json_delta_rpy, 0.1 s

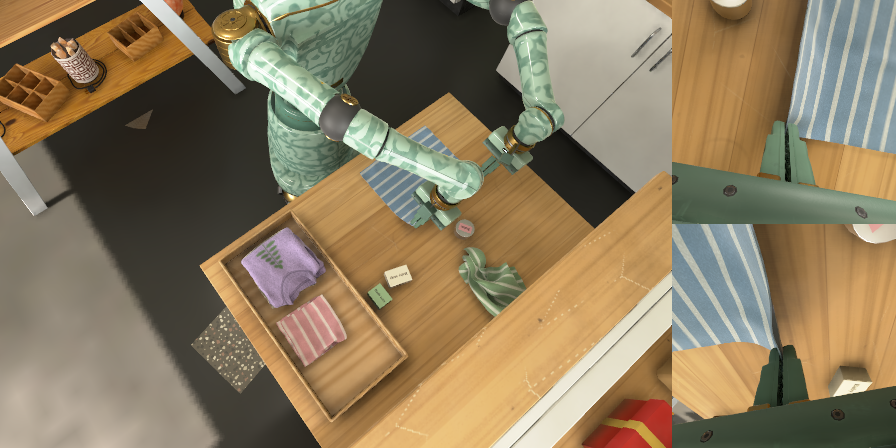R 654 -117 55, -10 -30 -95, 99 -1 -10, 2. L 658 120 55, -9 -33 -94, -100 1 10, 2. Base. Camera 810 -497 1011, -28 21 -94, 62 79 -1

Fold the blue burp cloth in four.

{"right": {"position": {"x": -2.9, "y": 0.1, "z": 3.5}, "rotation": {"roll": 0.0, "pitch": -0.3, "yaw": 0.0}, "grip": 0.01}, "left": {"position": {"x": -2.6, "y": 0.4, "z": 3.5}, "rotation": {"roll": 0.0, "pitch": -0.3, "yaw": 0.0}, "grip": 0.03}}
